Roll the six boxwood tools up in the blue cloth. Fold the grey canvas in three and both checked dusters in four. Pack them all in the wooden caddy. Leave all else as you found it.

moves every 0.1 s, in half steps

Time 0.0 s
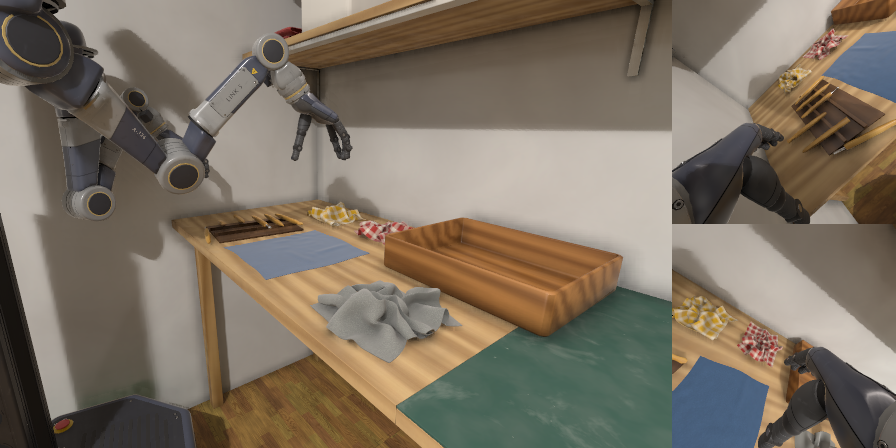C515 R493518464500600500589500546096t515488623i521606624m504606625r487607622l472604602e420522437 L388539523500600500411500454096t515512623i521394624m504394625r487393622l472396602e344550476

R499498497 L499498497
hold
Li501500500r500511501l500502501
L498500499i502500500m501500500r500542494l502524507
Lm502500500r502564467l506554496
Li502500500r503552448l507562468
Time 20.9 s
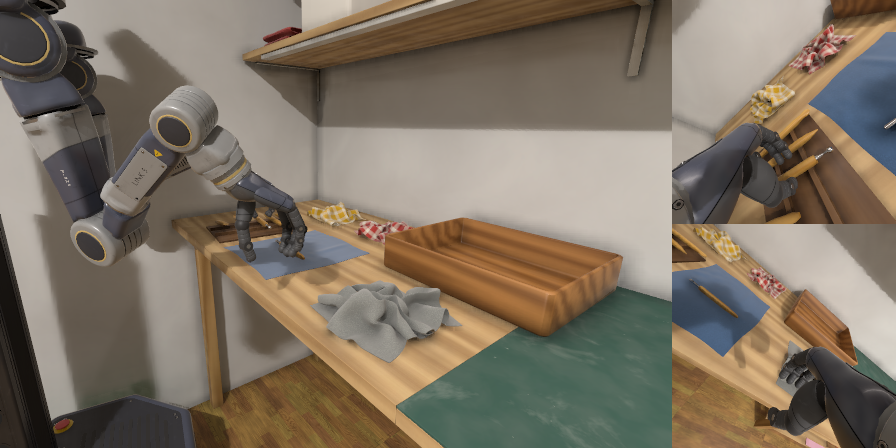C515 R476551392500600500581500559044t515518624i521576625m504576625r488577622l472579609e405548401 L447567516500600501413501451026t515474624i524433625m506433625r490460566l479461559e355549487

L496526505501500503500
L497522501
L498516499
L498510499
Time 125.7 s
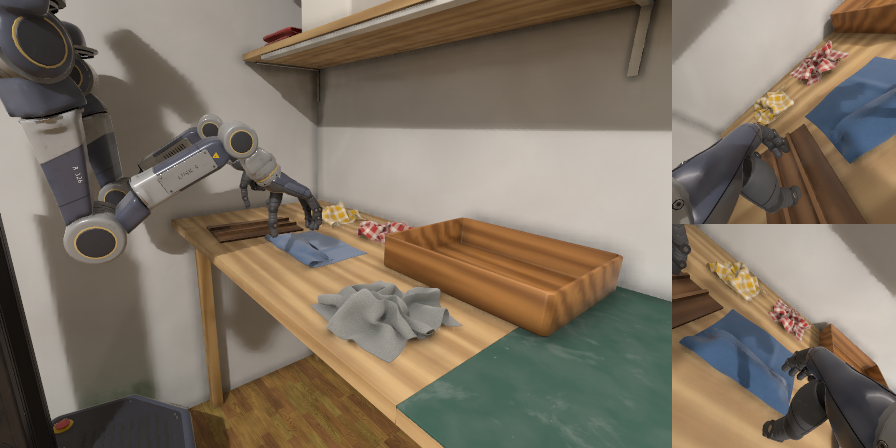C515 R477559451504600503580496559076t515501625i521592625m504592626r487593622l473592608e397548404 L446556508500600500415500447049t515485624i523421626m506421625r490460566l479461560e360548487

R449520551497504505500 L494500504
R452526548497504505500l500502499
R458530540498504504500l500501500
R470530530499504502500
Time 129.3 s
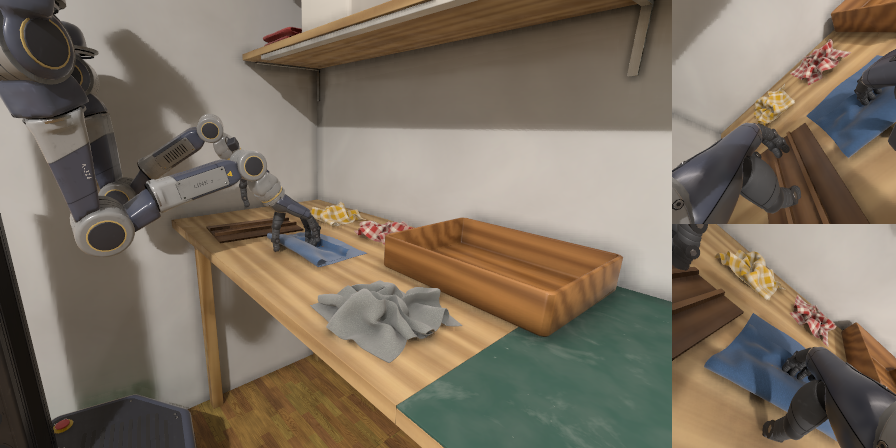C515 R476574469500600500583500556076t515501625i521592625m504593625r487593622l473594607e396547409 L446556508500600500415500447049t515485624i523421626m506421625r490460566l479461560e360549487

Ri501500500
hold
Ri500501501
hold
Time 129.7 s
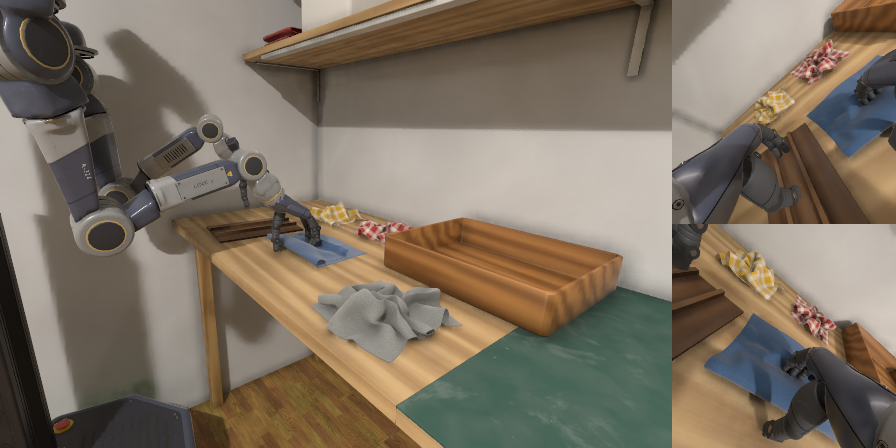C515 R476574469500600500583500556076t515501625i522592625m504592625r487593622l473594607e396547409 L446556508500600500415500447049t515485624i523421626m506421625r490460566l479461560e360549487

hold
hold
R499500497
Ri500500499
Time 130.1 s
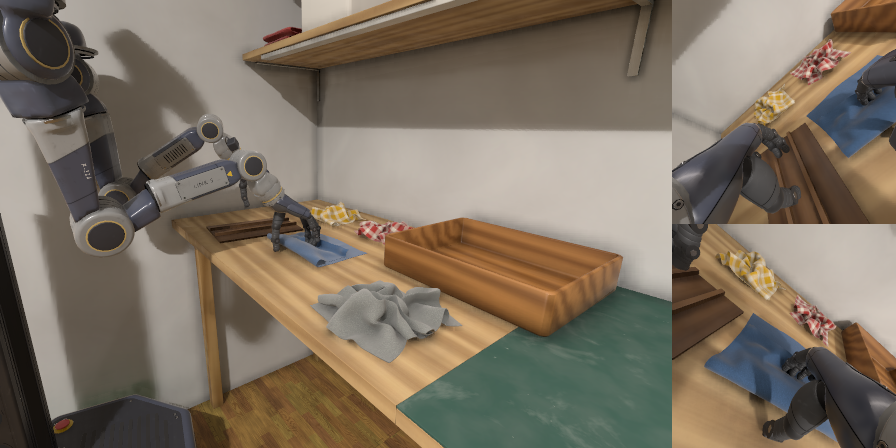C515 R476574469500600500583500556077t515501625i521592626m504592625r487593622l473594607e396547409 L446556508500600500415500447049t515485624i523421626m506421625r490460566l479461560e360549487

hold
hold
hold
hold
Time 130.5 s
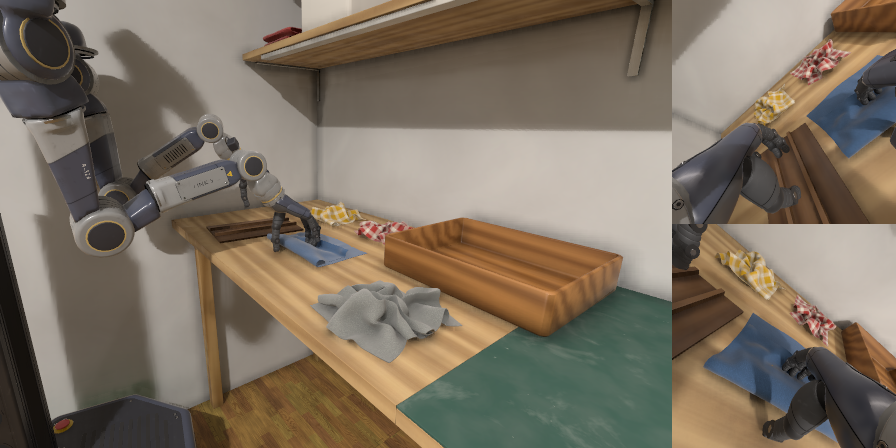C515 R476574469500600500583500556076t515501625i521592625m504592625r487593622l473594607e396547409 L446556508500600500415500447049t515485624i523421626m506421625r490460566l479461560e360549487

R500492500t500498500i500502501m501502500r500502500l500502499
R499486502t500496500i500504501m501504500r500504500l500503499
R499482502i500503500m500505500
R501484503
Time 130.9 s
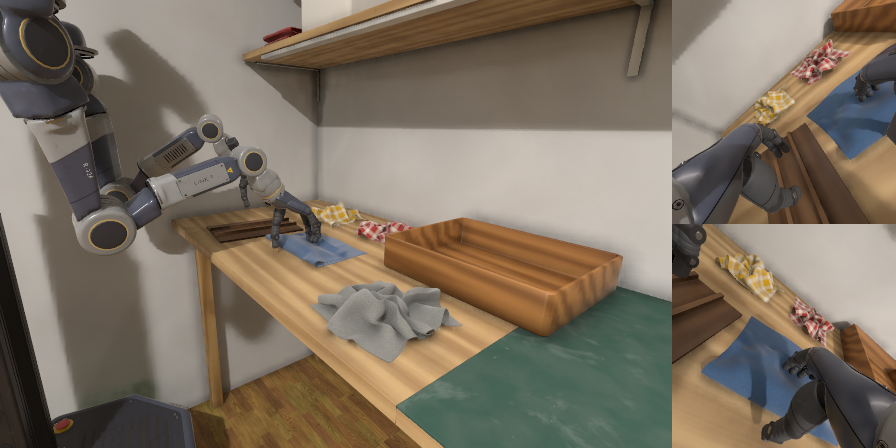C515 R476572470500600500583500556084t515497624i521596626m504596625r487597622l472597606e396546410 L446556508500600500415500447049t515485624i523421626m506421625r490460566l479461560e360549487

R500490500m499501500
hold
hold
hold
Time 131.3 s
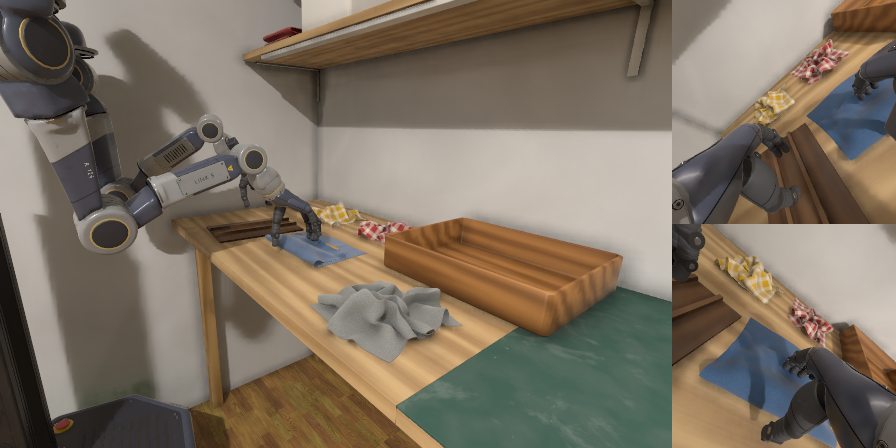C515 R476571470500600500583500556085t515497624i521596625m504597625r487597622l472597606e397546411 L446556508500600500415500447049t515485624i523421626m506421625r490460566l479461560e360549487

R512490497496494503500
R526484493495486506500
R534480490494482508500
R537478487494480508500
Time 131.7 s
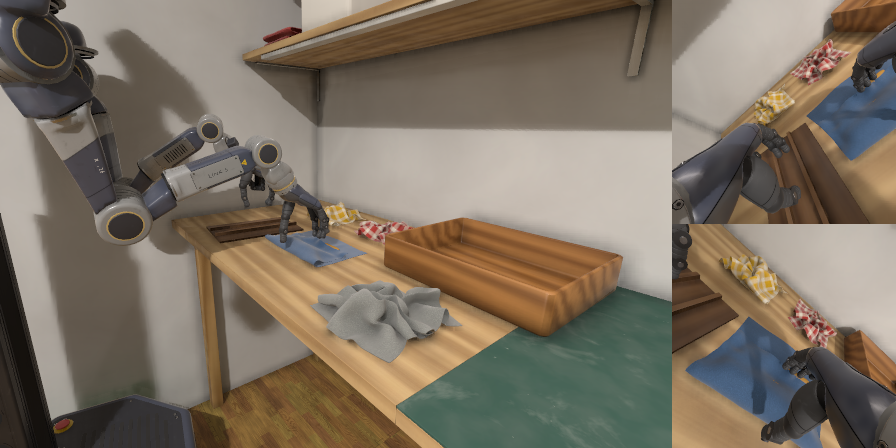C515 R482568468495600496576506564085t515497624i521596625m504597625r487597622l472597606e402543416 L446556508500600500415500447049t515485624i523421626m506421625r490460566l479461560e360549487

R540476486491478509500
R540478486491476509500
R540484486489476508500
R538492485488476510500
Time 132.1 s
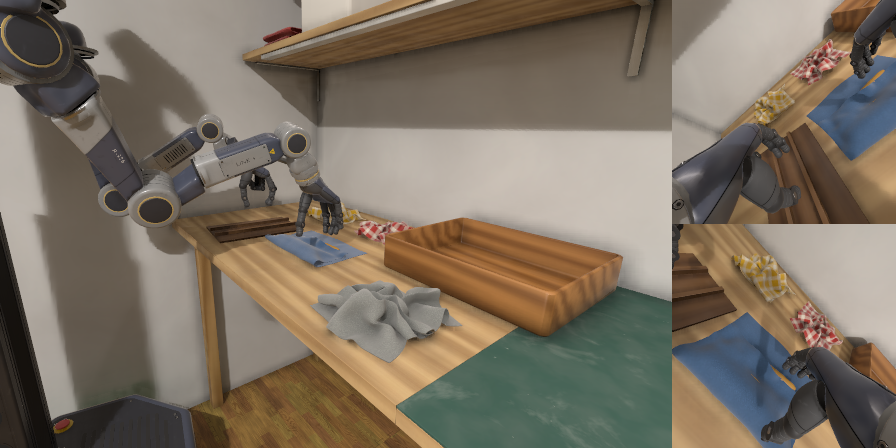C515 R491564465489599487562517576085t515497624i521596625m504597625r487597622l472597606e413537424 L446556508500600500415500447049t515485624i523421626m506421625r490460566l479461560e360549487

R538496485487474509500
R538500485487472509500
R536502484485470508500
R536504484485470508500
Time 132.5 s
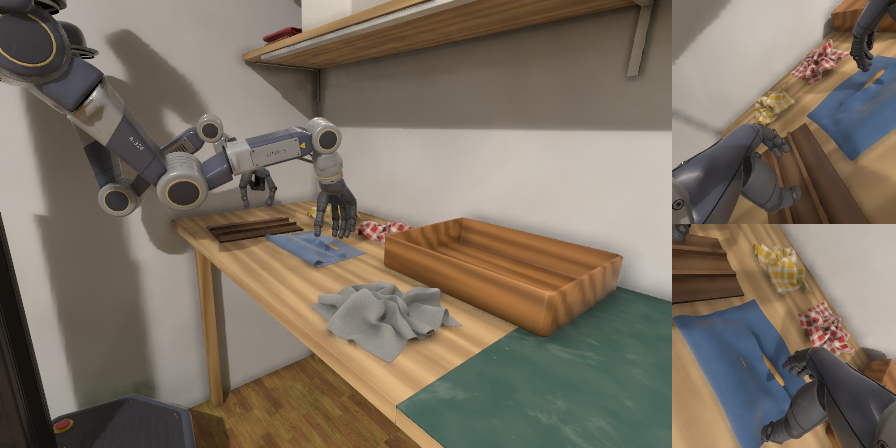C515 R499564462487596475545528585085t515497624i521596625m504597625r487597622l472597606e427528427 L446556508500600500415500447049t515485624i523421626m506421625r490460566l479461560e360549487

R529504485486474506500
R521504488489480504500
R512506493495488502500
R504506495498496499500
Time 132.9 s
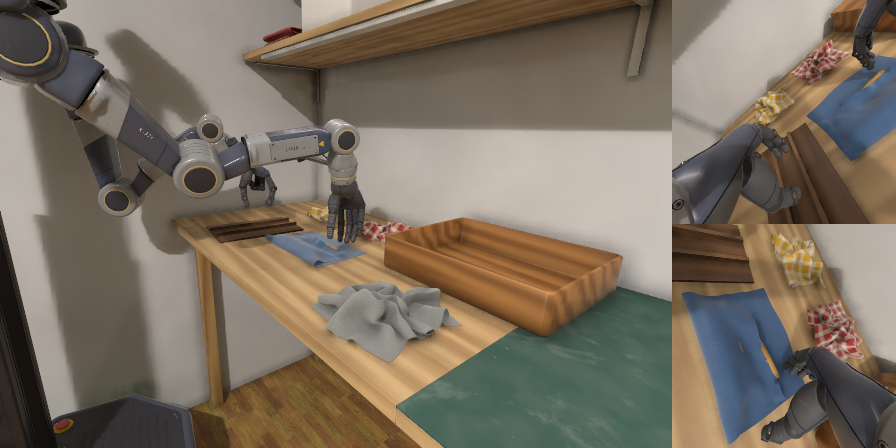C515 R504566459487593465530537588085t515497624i521596625m504597625r487597622l472597606e435522426 L446556508500600500415500447049t515485624i523421626m506421625r490460566l479461560e360549487

R498508499
R498512499
R498514499
R496512498
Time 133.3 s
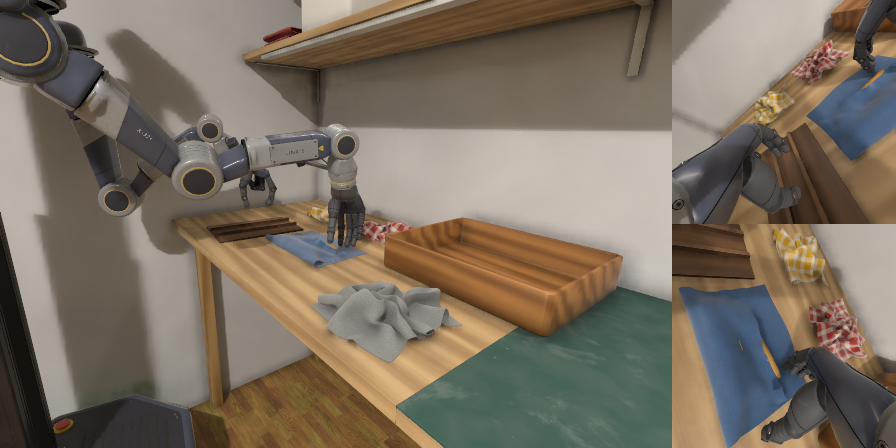C515 R504569459488593465530537588085t515497624i521596625m504597625r487597622l472597606e435523426 L446556508500600500415500447049t515485624i523421626m506421625r490460566l479461560e360549487

R496510498
R496506498
R495502497
R493500497
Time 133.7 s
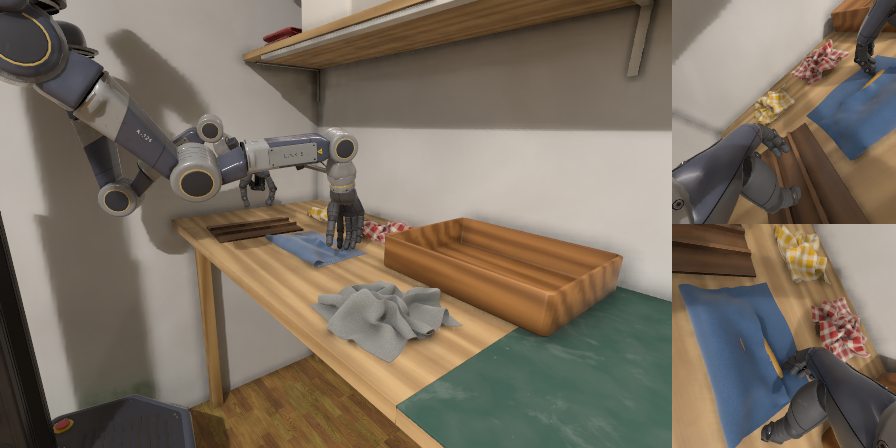C515 R504570458488593465530537588085t515497624i521596625m504597625r487597622l472597606e434524425 L446556508500600500415500447049t515485624i523421626m506421625r490460566l479461560e360549487

R492498494
R490498493
R488500492
R488500492e491504505
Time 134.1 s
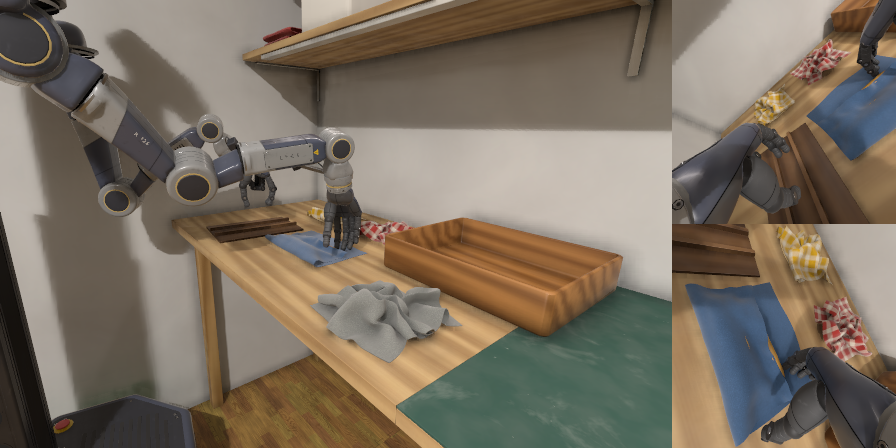C515 R502570457488593465531537588085t515497624i521596625m504597625r487597622l472597606e433526425 L446556508500600500415500447049t515485624i523421626m506421625r490460566l479461560e360549487

R489498490
R488498492
R490498493
R494498495
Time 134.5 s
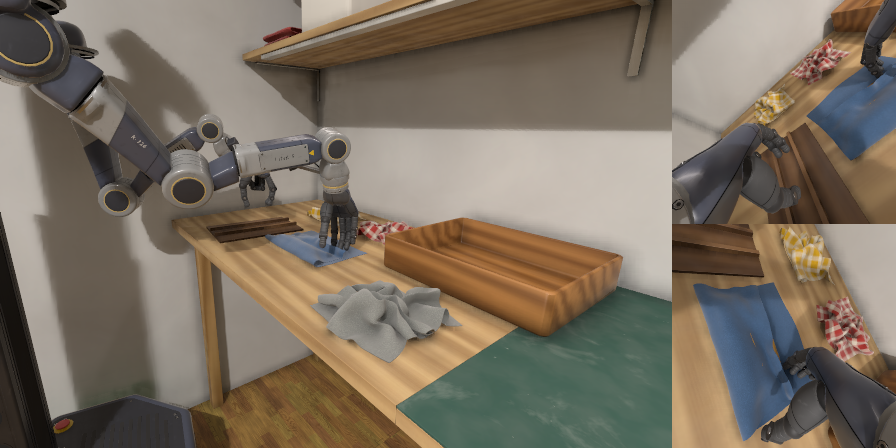C515 R500570456488593465530537588085t515497624i521596625m504597625r487597622l472597606e430527425 L446556508500600500415500447049t515485624i523421626m506421625r490460566l479461560e360549487

hold
R496500498
hold
R498498499
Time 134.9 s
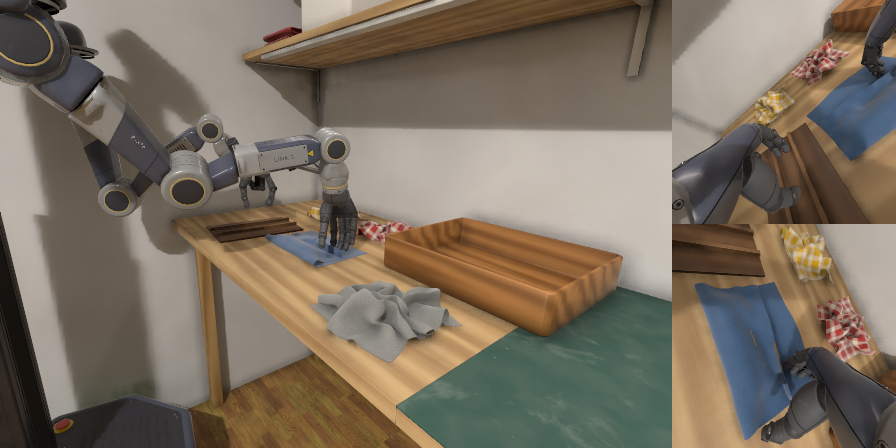C515 R499570456488593465530537588085t515497624i521596625m504597625r487597622l472597606e430528425 L446556508500600500415500447049t515485624i523421626m506421625r490460566l479461560e360549487

hold
hold
hold
R499490502503502499500t500496500i500505500m500504500r500504500l500504498 L505500509500506500500
R500480504505506498500t500491499i500510499m500510500r500507500l499507496 L511500519500514500500
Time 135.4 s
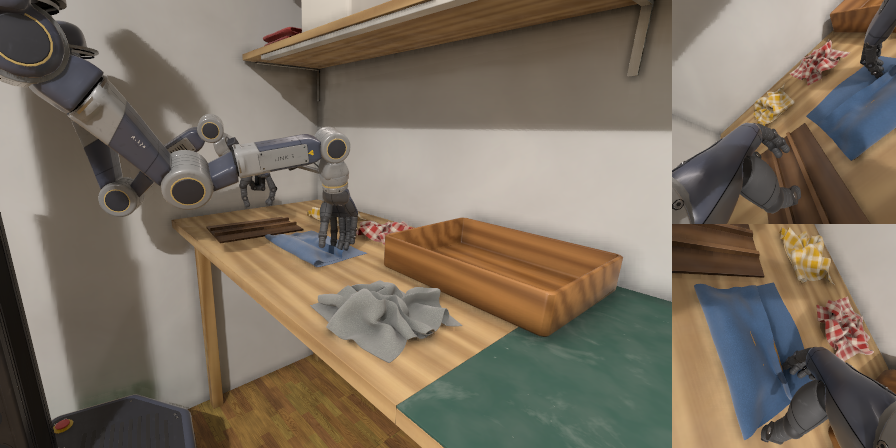C515 R500569456488593466531537588086t515496625i521597625m504597625r487598622l472598606e430527425 L446556509500600500414500449049t515485624i523421626m506421625r490460566l479461560e360548487

R500474509506508496500r500507500 L513498524500518500500
R499474511508510497500r500506500 L514498522501516498500
R494482513508512497500 L508498515501510498500
R487492514509516495500 L502498505500506500500
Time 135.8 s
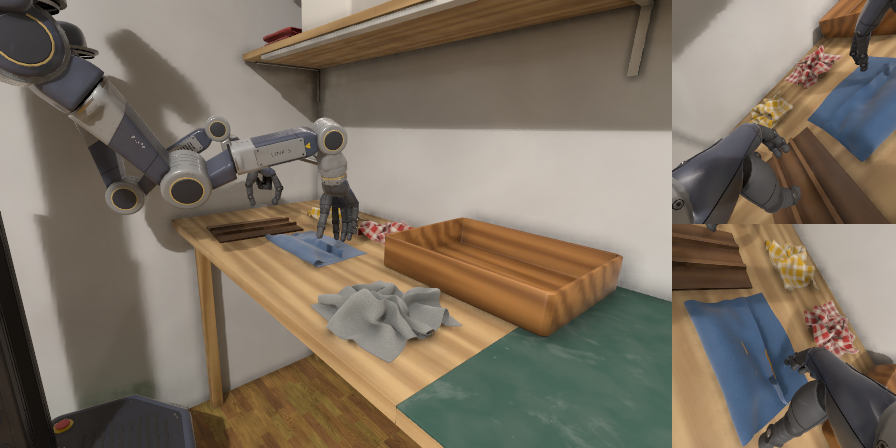C515 R500565458488595472539531587096t515488623i521606624m504606625r487606622l472601604e429528426 L449556513500600500409500458049t515485624i523421626m506421625r490460566l479461560e362548489

R477498520512522495500l500504498 L499498502
R468502525512526493500
R461502530513530491500
R456504532513532491500
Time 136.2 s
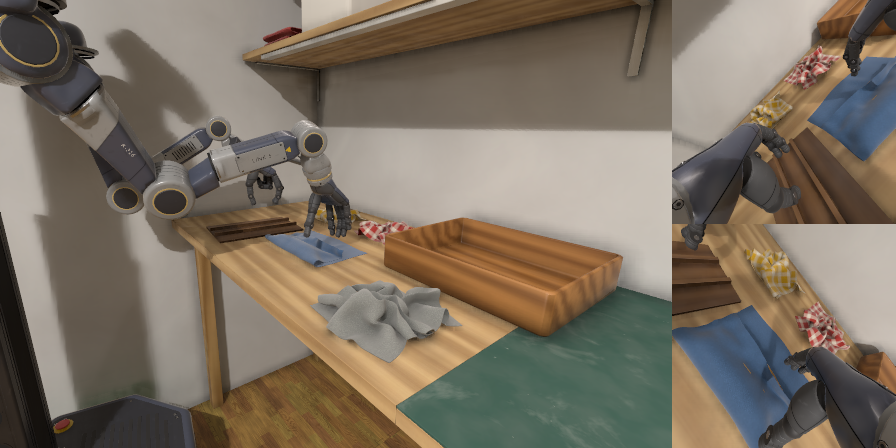C515 R495565463488598481554522581096t515488623i521606624m504606625r487607622l472604602e418534426 L450556514500600500409500459049t515485624i523421626m506421625r490460566l479461560e363548489

R454506531513532491500
R456506527512530490500
R462504524510526489500
R469506518509522491500
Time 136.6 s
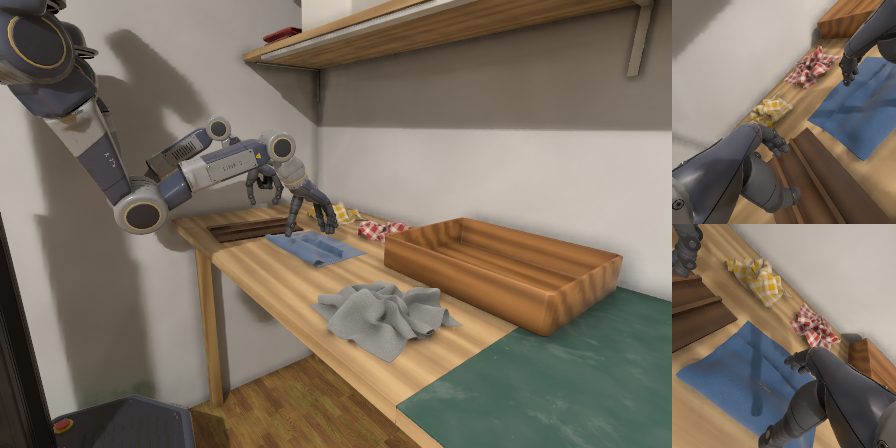C515 R484566471494600494574508566096t515488623i521606624m504606625r487607622l472605602e406540421 L449556514500600500409500459049t515485624i523421626m506421625r490460566l479461560e363548489

R479510512508516493500
R487512505505510494500
R490514502504508495500
R491516500502506496500
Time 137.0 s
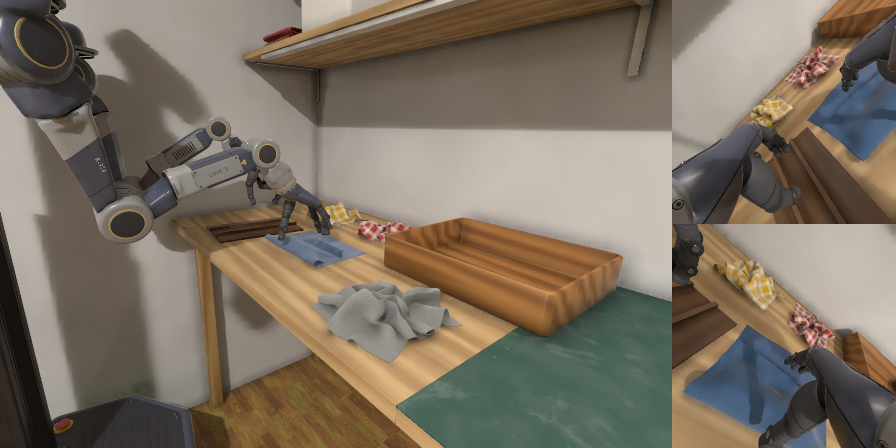C515 R481569474499600499581502559096t515488623i521606624m504606625r487607622l472605602e401543417 L449556514500600500409500459049t515485624i523421626m506421625r490460566l479461560e363548489

R494516499502504496500
R496514500
R498514499501500498500
R498514499
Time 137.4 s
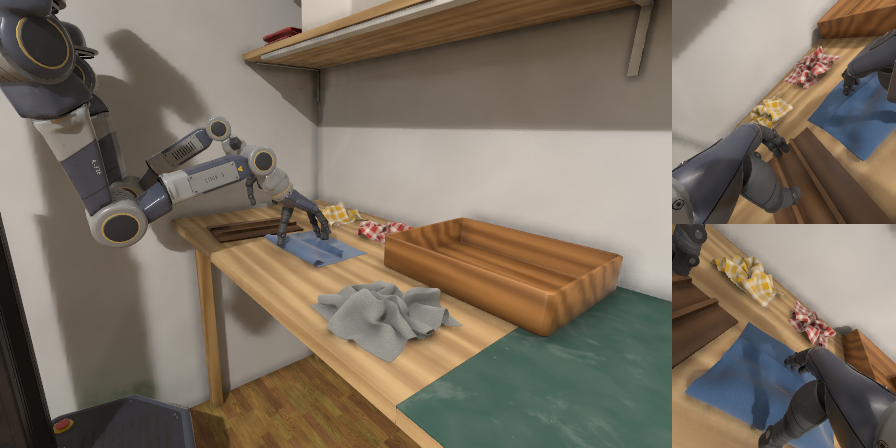C515 R481572474500600500582500557096t515488623i521606624m504606625r487607622l472605602e399544415 L449556514500600500409500459049t515485624i523421626m506421625r490460566l479461560e363548489

R498510499
R498506499
hold
hold
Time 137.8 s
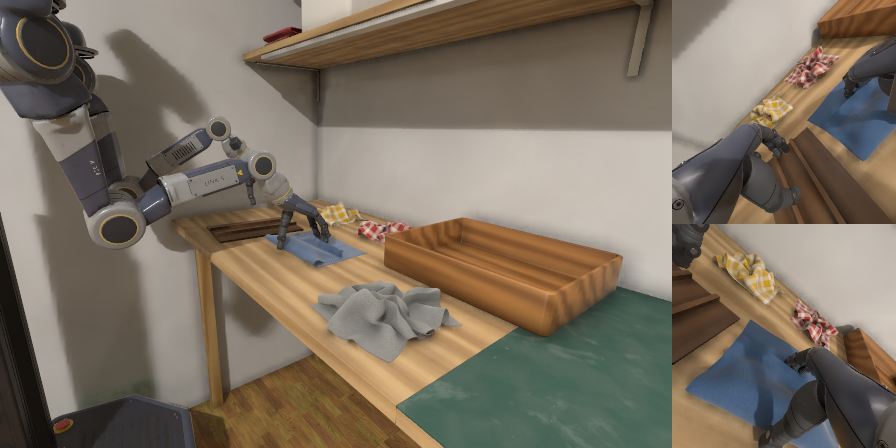C515 R480574474501600500582499558096t515488623i521606624m504606625r487607622l472605602e399545414 L449556514500600500409500459049t515485624i523421626m506421625r490460566l479461560e363548489

hold
R497500496t500513501i500492501m500492500r500492500l500494503
R495502496t500517501i500488501m500488500r500488500l500491505
R494500495t500515501i500487501m500488500r500488500
R494498495t500512500i500488500m500488500r500488500l500494503
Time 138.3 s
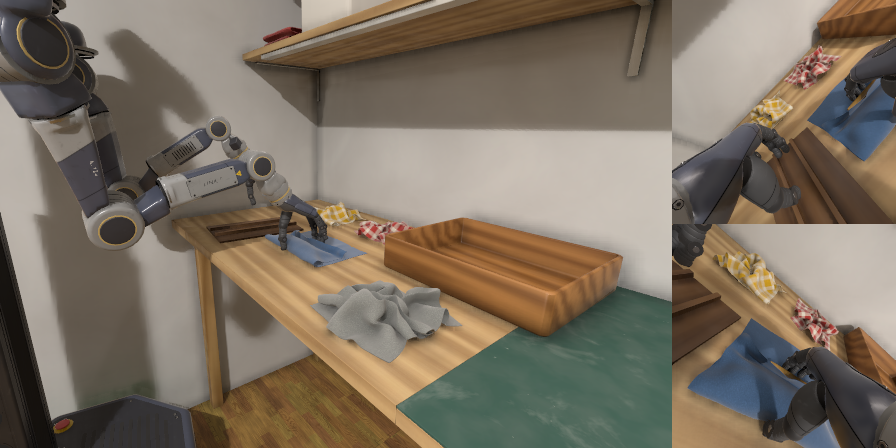C515 R480575473501600500582499558077t515503624i521594625m504596625r487596622l472597606e399545413 L449556514500600500409500459049t515485624i523421626m506421625r490460566l479461560e363548489

R494498495t500507500i500489500m500488500r500488500l501491503
R494500495t500506500i500499500m500499500r500495500l500494502
R494500495t501516500i500495501m500499500l500495501
R494498495t501526498i500491500m500497500r500497500l500497500
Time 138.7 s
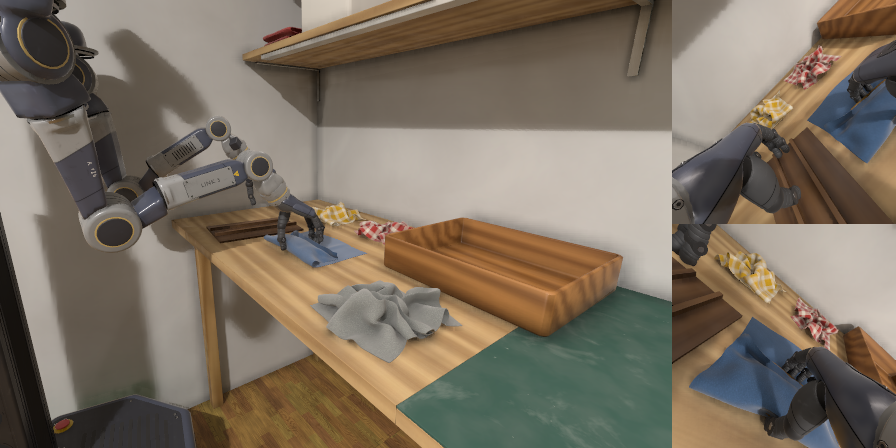C515 R479575472501600500582499558067t515507624i521590626m504590625r487589622l472589609e398546412 L449556514500600500409500459049t515485624i523421626m506421625r490460566l479461560e363548489

R494498495t502530496i499485500m500493500r500497500l500498500
R494500495t501523495i500487499m500492499r500497500l500496500
R494500495t499488501i500498500m500498500r500498500l500498500
R494502495t499485501i500497500m500498500
